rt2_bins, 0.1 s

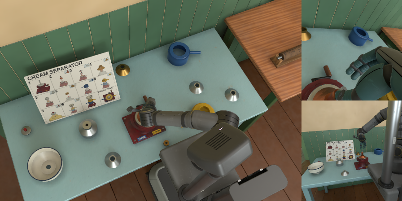R 368 179 943, 22 17 -96, 58 -81 -1, 32, tips 13 17 105, 17 61 105, 3 61 106. Base. Camera -134 460 2266, 36 -22 -91, -42 -91 5

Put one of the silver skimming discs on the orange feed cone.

0 128 128 128 128 128 128 155 128 128 128 128 128 128 128 128 128 128 128 128
